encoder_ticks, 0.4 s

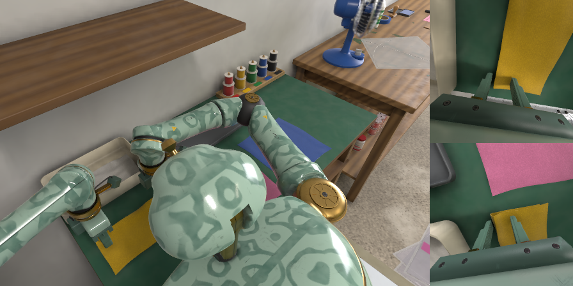R joints 122 25 -89 108 -117 113 -45, 512 -68 817, -3 -1 -100, -100 -1 3, 39. L joints 120 35 -87 113 137 -115 28, 511 117 817, -2 -1 -100, -100 0 2, 39. Torso joints 93. Base. Camera 59 143 1480, 53 -49 -69, -68 -73 0
3434,2336,1034,3272,721,3335,1535,39,3417,2441,1057,3338,3609,741,2362,39,93,0,0,2048

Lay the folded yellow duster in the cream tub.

3431,2336,1033,3273,719,3333,1537,39,3414,2441,1056,3340,3604,743,2362,39,93,0,0,2048
